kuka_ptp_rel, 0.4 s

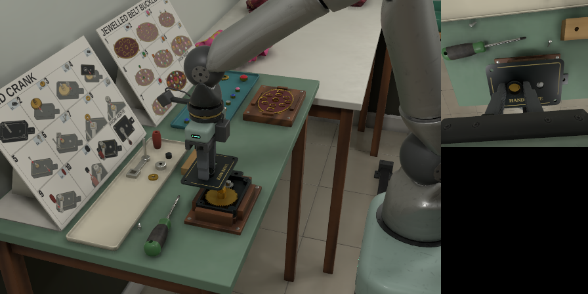R joints -30 14 -18 113 6 53 8, 465 107 115, 1 1 -100, 1 -100 -1, 29. Torso joints 463. Camera 129 976 729, 28 -81 -52, -95 -32 -1

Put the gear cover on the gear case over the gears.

PTP_REL {A1 0.60, A2 -2.23, A3 -0.30, A4 5.60, A5 -0.42, A6 -3.59, A7 -0.80}
GRIP(0.0)
